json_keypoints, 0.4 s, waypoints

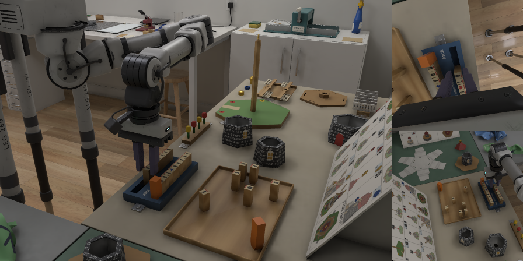R 555 -109 53, 0 0 -100, -100 -3 0, 26. Camera 987 -705 495, -41 80 -43, 89 46 0
{"arm": {"points": [555.9, -108.3, 173.3, 578.3, -107.9, 53.2, 532.5, -109.3, 53.4]}}

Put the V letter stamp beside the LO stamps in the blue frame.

{"arm": {"points": [571.6, -109.7, 207.4, 594.1, -114.5, 87.4, 549.2, -105.1, 87.4]}}
